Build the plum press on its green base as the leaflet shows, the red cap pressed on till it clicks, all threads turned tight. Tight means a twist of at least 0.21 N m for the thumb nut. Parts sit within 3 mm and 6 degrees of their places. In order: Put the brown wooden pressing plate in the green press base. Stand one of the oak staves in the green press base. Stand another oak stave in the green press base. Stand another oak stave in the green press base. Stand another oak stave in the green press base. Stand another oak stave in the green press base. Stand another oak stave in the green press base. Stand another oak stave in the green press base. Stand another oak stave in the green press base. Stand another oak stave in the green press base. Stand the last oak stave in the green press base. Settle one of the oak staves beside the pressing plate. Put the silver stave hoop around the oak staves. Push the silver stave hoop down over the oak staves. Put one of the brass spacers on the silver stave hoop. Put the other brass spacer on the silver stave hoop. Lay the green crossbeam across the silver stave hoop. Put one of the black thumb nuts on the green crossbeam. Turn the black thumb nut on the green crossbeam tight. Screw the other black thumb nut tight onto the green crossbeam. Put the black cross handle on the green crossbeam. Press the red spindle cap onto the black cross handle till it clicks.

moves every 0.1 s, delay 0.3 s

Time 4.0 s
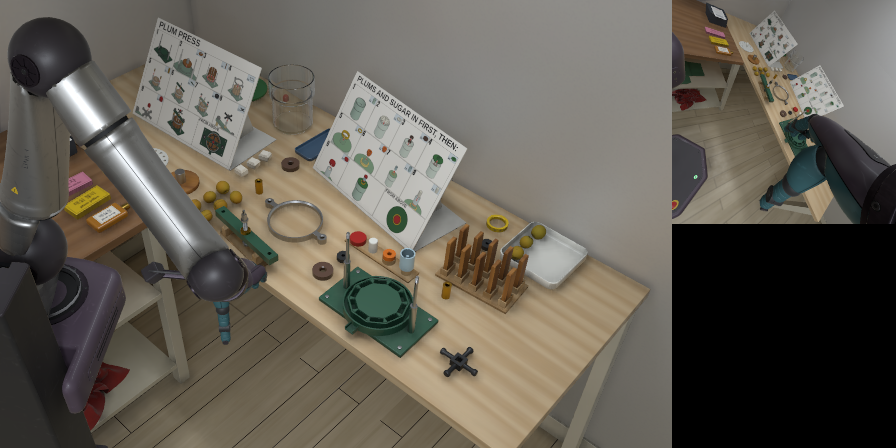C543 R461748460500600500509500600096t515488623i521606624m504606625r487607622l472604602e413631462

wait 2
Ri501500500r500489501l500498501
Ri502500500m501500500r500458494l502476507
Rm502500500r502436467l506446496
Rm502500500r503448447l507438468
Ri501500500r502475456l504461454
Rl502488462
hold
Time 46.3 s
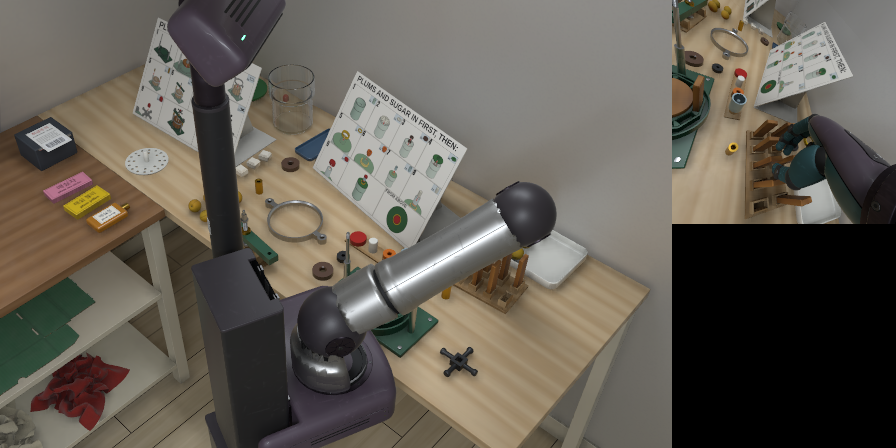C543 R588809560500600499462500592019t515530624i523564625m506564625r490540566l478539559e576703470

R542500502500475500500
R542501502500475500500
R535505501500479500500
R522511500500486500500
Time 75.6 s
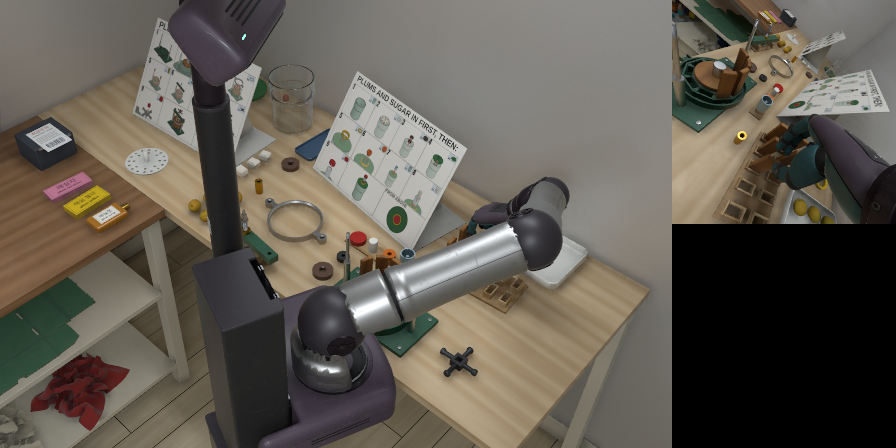C543 R589813563500600500422500562019t515530624i523564625m506564626r490540566l478539559e583722476

R499510499
R499519499500500499500
R499522499
R500517499
R499510499
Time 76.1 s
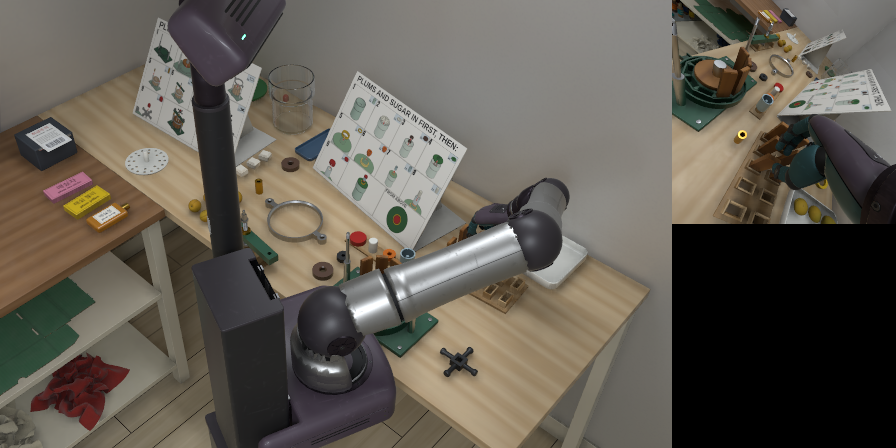C543 R589814563500600500422500562019t515530624i523564625m506564626r490540566l478539559e583722476

R499505499
hold
hold
hold
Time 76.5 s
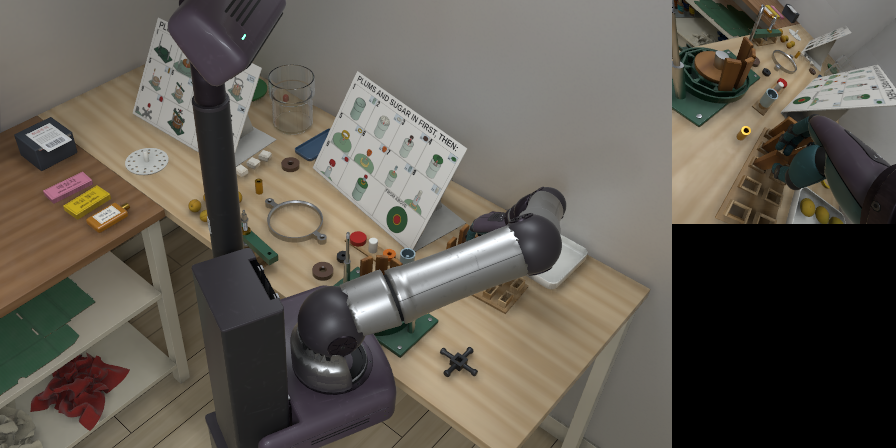C543 R589820563501600500422501562019t515530624i523564625m506564626r490540566l478539559e584726477

Rt500503500i498498500m499497500
Rm499496499
Rt500504500i499498500m499496499
Rt500504500i500498500m499496499
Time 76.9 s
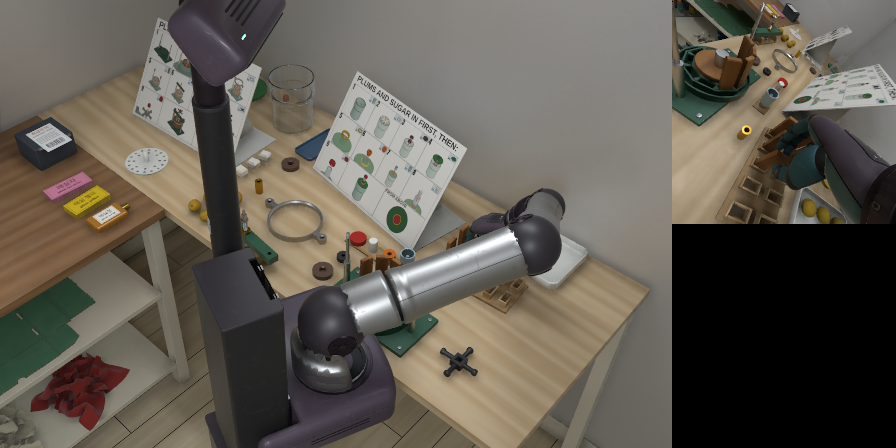C543 R589820563501600500422501562018t515530624i523564625m506563626r490540566l478539559e584726477

Rt500504500i500498500m499496499
Rt501504500i500497500m500496499
Rt500504500i499497500m500496499
Rt500506499i499496499m500496498
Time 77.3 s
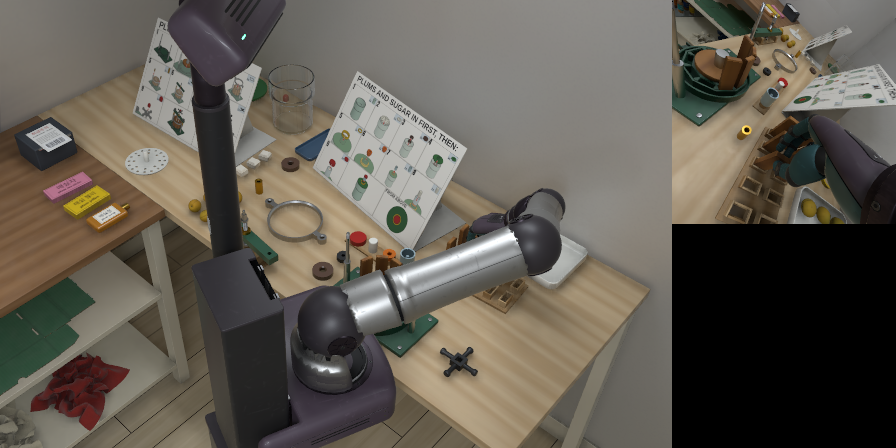C543 R589820563501600500422501562010t515535624i522561625m504558624r490540566l478539559e584726477

Rt500507499i499495499m500495498
Rt500509498i500495498
Rm500495497
Rt499508498
Rt499506498
hold
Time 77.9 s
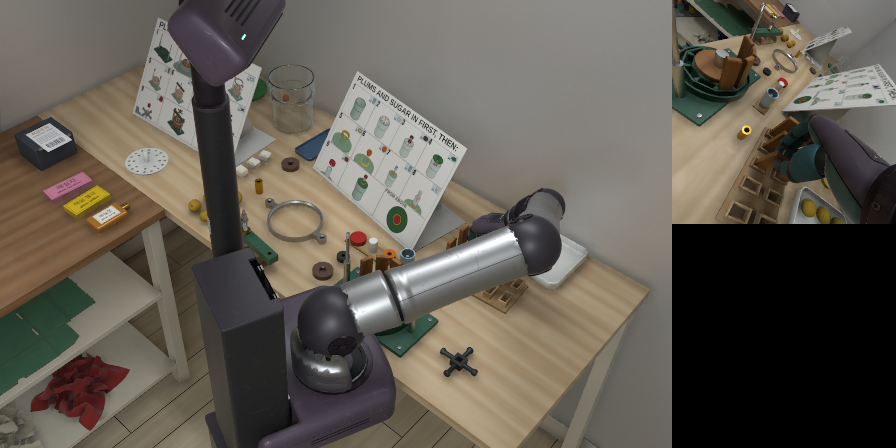C543 R589820563501600500422501562006t515536625i522558625m503556624r490540566l478539559e584726477

R500497499
R500486499
R498472498
R492458495500498500500
R483450491500496500500
R471452484500494500500
